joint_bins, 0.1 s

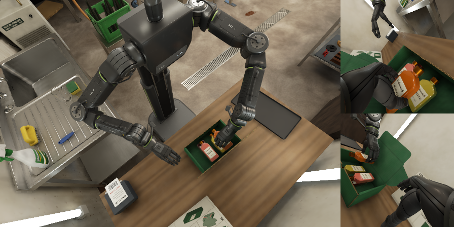R joints -29 57 9 131 38 -37 18, 424 -292 172, 32 10 -94, 89 29 34, 81, tips 13 -11 103, 18 89 104, 4 90 105, -11 90 102, -24 88 86. L joints 79 17 -107 75 110 -36 -53, 533 -40 118, 14 -1 -99, 7 100 0, 47, tips 12 -9 104, 18 -68 105, 3 -69 105, -11 -69 102, -23 -64 92. Torso joints 860. Base. Camera 584 -332 945, -38 21 -90, 65 75 -10

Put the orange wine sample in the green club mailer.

128 128 128 128 128 128 128 255 128 128 128 128 128 128 128 128 128 128 128 128 128 128 128 124 127 128 124 128 130 125 100 128 128 128 128 128 128 128 128 128 128 128 128 128 128 128 128 128 128 128
